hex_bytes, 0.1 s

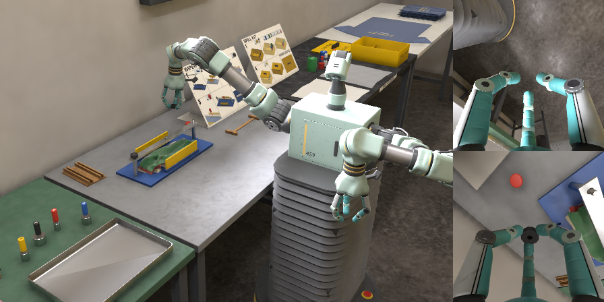R -229 856 2011, -9 99 6, -20 4 -98, 24, tips 0 -18 146, 19 11 146, -18 11 146. L 354 852 1182, 0 100 0, 83 0 -56, 31, tips 0 23 147, 20 -12 147, -21 -12 146. Base. Camera 1822, 0 48 88, 100 0 0

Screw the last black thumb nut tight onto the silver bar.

8418517E77C17F45A8EE38008008008008008008008008008058037FF800800800C70800800800800800800800800800800800800
